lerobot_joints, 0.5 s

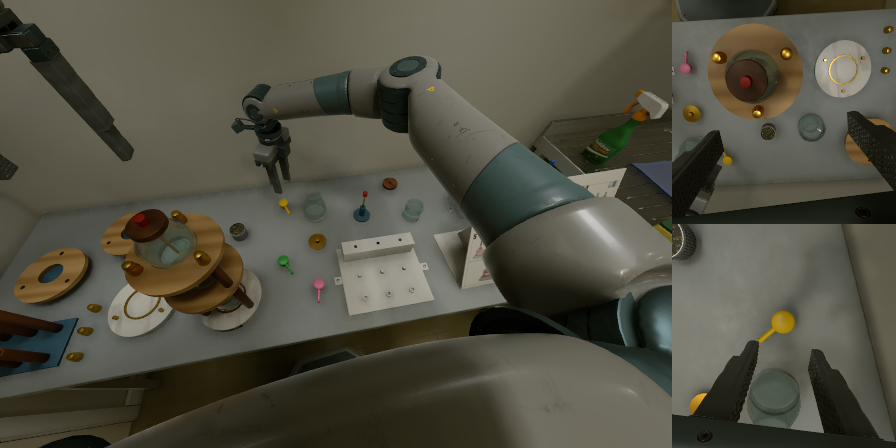R joints 89 6 -106 65 -84 75 2, 701 8 925, -1 0 -100, 84 -55 -1, 52. L joints 131 51 -99 118 -57 98 -113, 455 261 1280, 0 0 -100, 0 100 0, 128. Torso joints 770. Base. Head -15 55. Camera 126 -16 1484, 55 -15 -82, -26 -97 0
{"right_j1.pos": 89.1, "right_j2.pos": 6.2, "right_j3.pos": -105.9, "right_j4.pos": 65.3, "right_j5.pos": -83.8, "right_j6.pos": 75.2, "right_j7.pos": 1.5, "right_grip.pos": 41, "left_j1.pos": 131.0, "left_j2.pos": 51.1, "left_j3.pos": -99.2, "left_j4.pos": 117.9, "left_j5.pos": -56.8, "left_j6.pos": 98.3, "left_j7.pos": -112.7, "left_grip.pos": 100, "t1.pos": 770.2, "forward.pos": 0.0, "left.pos": 0.0, "turn_left.pos": 0.0, "pan.pos": -15.1, "tilt.pos": 55.1}

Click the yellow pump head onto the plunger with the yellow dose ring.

{"right_j1.pos": 84.2, "right_j2.pos": 2.3, "right_j3.pos": -107.4, "right_j4.pos": 58.6, "right_j5.pos": -86.0, "right_j6.pos": 71.8, "right_j7.pos": 8.2, "right_grip.pos": 41, "left_j1.pos": 131.0, "left_j2.pos": 51.1, "left_j3.pos": -99.2, "left_j4.pos": 118.0, "left_j5.pos": -56.8, "left_j6.pos": 98.3, "left_j7.pos": -112.6, "left_grip.pos": 100, "t1.pos": 770.3, "forward.pos": 0.0, "left.pos": 0.0, "turn_left.pos": 0.0, "pan.pos": -15.1, "tilt.pos": 55.1}
